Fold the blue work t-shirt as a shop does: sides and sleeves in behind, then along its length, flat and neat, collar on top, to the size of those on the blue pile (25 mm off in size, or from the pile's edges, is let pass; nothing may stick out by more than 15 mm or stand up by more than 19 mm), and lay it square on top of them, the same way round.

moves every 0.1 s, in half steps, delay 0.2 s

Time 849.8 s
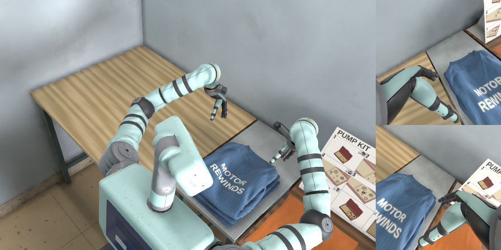C544 R593734449452587489567545559080t513490603i518589604m503590606e600715371 L541734504494585448441455433080t513510603i518411604m503410605e464718494

hold
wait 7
Lt512493502i501496498m500498500
Lt537471499i502487494m500490498
Lt550445485i503476485m500474491
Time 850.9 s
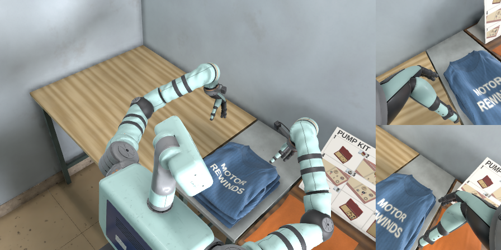C544 R593733449451587489567545559080t513490603i518589604m503590606e600715371 L541734504494585448441455433080t513510603i518411604m503410605e464718494

Lt538427468i503477483m501467483
Lt501425459i503480482m501472483
Li502489489m501487490
Lt486475483m500494495
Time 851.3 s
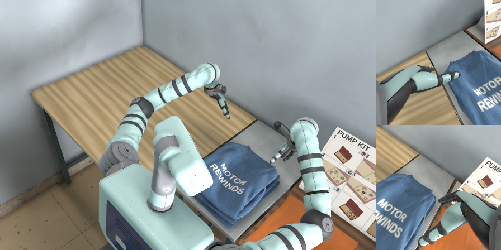C544 R593733449451587489567545559080t513490603i518589604m503590606e600715371 L541734504494585448441455433046t566440579i521386589m504377592e464718494

Lt493492494m500498497
Lt495496497i500498497
Rt507506502i500505498m500502499 Lt495497499i500500499
Rt535527499i502515492m500510497 Lt496498500m500501500
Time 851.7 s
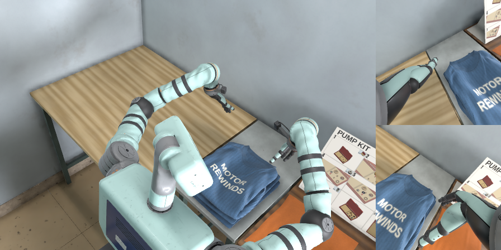C544 R593733449451587489567545559080t513490603i518589604m503590606e600715371 L541734504494585448441455433025t550414562i522381584m504372587e464718494

Rt550552486i503522486m500523493 Lm500501500
Rt541572469i504525481m500532485 Li501497496
Rt505575459i503518485 Lm500496495
Rt486554467m501517487 Lt500501501
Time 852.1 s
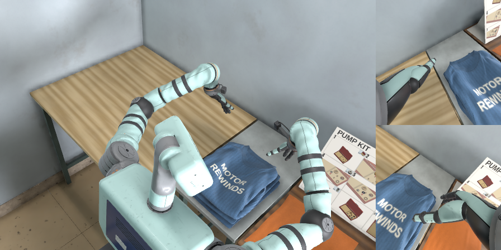C544 R593733449451587489567545559063t562533594i520607594m503611599e600715371 L541734504494585448441455433020t547412562i522383586m504376591e464718494

Rt481529482
Rt490511492i501504496m500505495
Rt495503499i501505494m500502498
R498498495t498501500
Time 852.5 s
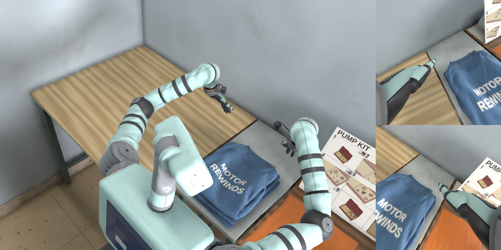C544 R593733449451587489567545559023t549586562i522616587m504628587e600715371 L541734504494585448441455433022t546413563i522382585m504374589e464718494

R496500494501500498500t498500501 L498500495502500501500t500499500m500501500
R495502493503498495500 L498502490504500500500m500498497
R493504492503498495500 L495502487506500496500m500497496
R489506490505498494500 L494506486509502495500
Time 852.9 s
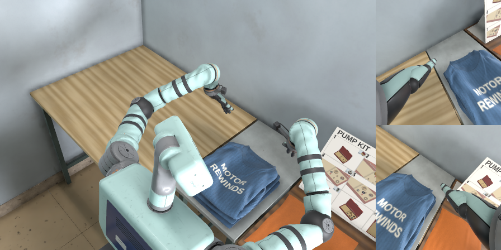C544 R592734449453588489568543560023t546587562i522618584m504629586e601716371 L541734503494586449441456432022t547413563i522382585m504375591e464718494

R486510487506496492500 L493510483509504495500
R485512486505496489500 L493512479512504495500
R483516485506496487500e500526491 L492514476514504494500m500501500
R481518484507496486500e499534488 L490516475514504494500m500497496e487532494
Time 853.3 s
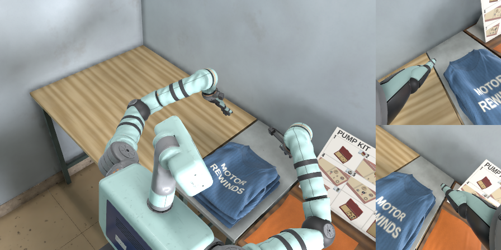C544 R590737447459591492569536563023t546587562i522618584m504629586e602719368 L540737500497590456438464431022t546413563i522382584m504374589e460722494

R479520483510494485500 L491520473514504494500m500497496
R478522482511494483500 L490524471517506493500
R478526482509494482500 L489526468520506492500
R476528481509494482500 L489528468520506492500
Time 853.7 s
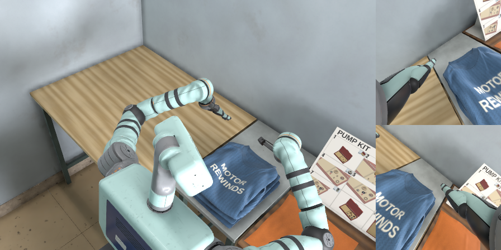C544 R586742444471596498570523568023t546587562i522618584m504629586e602726364 L538742494500595468434476429022t546413563i522382584m504374589e455729492

R476530481510494480500 L489530468521506490500
R475532483510494480500 L489530468521506490500
R474534485512494481500 L489532468522506491500
R474536485512494479500 L489534468521504490500e483552476
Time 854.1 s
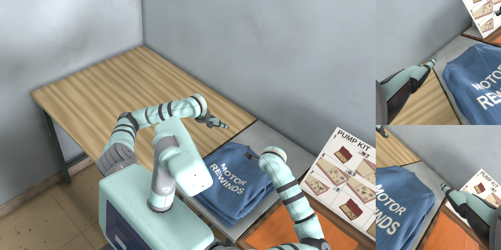C544 R581750440486599504569507572024t546587562i522618584m504629586e601734360 L536750488507598483429493430022t546413563i523382584m504374589e449737490

R476534486512494479500 L489536468521504488500
R476536486513496482500 L491536469521502488500
R476536486515498483500 L491536469520502487500
R478536487513498482500i500500499 L490536471520502487500
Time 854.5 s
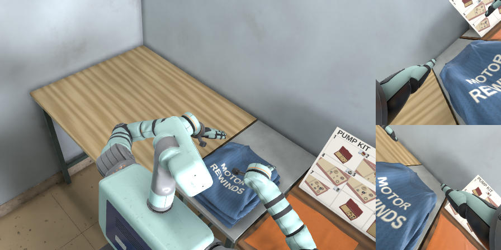C544 R576758438501599514566489574024t546587562i522618584m504629586e599743355 L534758482515599500428511432022t546413563i523382584m504374589e444748484

R477536489513496482500 L491534473519502489500
R478534489512496484500 L493534474516502490500
R482532491512498486500i500503496 L494532477516502490500
R481530493512498486500 L495530479516502490500
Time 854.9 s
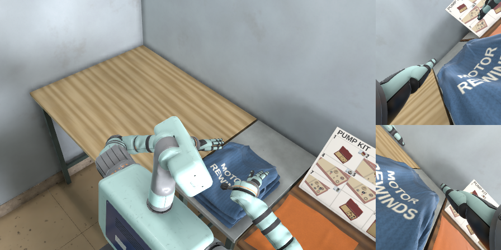C544 R572766436513596523562474574023t546587562i522617586m504629586e596749352 L532765477523597512428525435022t546413563i523382584m504374589e439755478

R483526494511498487500 L494528481515500492500
R487524494508498488500 L495524484512500493500
R489522495507498490500 L496520485511502492500
R491516496506500492500 L495516487510502494500
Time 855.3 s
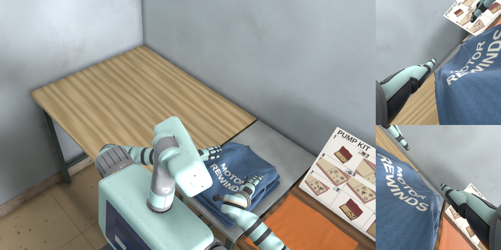C544 R569772435522592531557462572023t546587562i522618585m504629586e593755348 L531772473530593523430537439022t546413563i523382584m504374589e434761472

R491512496505500494500 L496512489506500496500
R493508496504498497500 L499508493504500497500
R496504498503498499500 L500504496504500497500
R499500497501500498500
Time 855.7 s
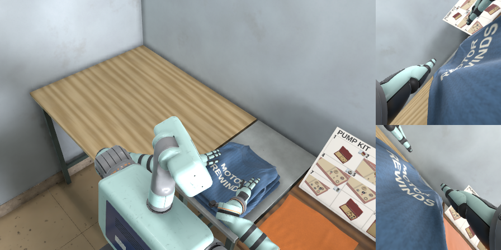C544 R567776435527589536555455571023t546587562i522618585m504629586e592757347 L531776471534590528431544442022t546413563i523382584m504374589e430763468

R499498497
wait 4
L498498499
hold
hold
